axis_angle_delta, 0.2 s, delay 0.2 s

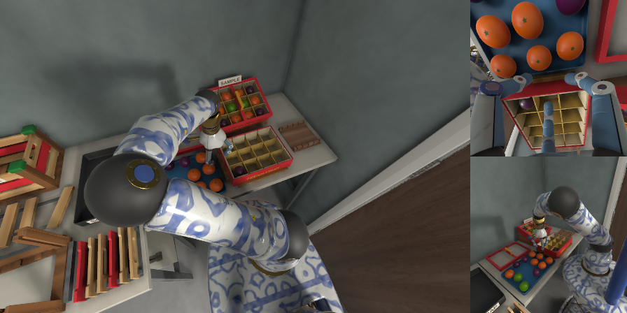R 416 94 88, 0 -1 -100, 83 -56 1, 60, tips 0 -38 146, 33 19 146, -33 19 146. Base. Head -16 56. Camera 8 132 672, 54 -15 -83, -27 -96 0

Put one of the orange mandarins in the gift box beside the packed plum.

position: 4.6 5.4 -1.3; rotation: 0.11 0.01 0.99 3.9; thumb: 0.0 0.0 0.0; index: 0.0 0.0 0.0; middle: 0.0 0.0 0.0
base: 0.0 0.0 0.0
